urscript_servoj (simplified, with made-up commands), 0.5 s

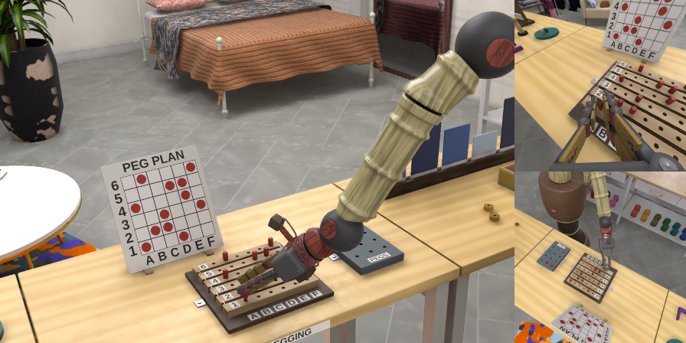R joints -55 26 53 71 -126 26 -32, 548 573 70, 68 36 -65, 46 -89 -1, 11. Torso joints 291. Camera -404 1189 851, 75 -52 -41, -59 -81 -5
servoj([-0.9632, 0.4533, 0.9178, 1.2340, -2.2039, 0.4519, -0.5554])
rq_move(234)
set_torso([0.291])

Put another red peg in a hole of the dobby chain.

servoj([-0.9631, 0.4627, 0.9283, 1.2252, -2.2136, 0.4518, -0.5441])
rq_move(255)
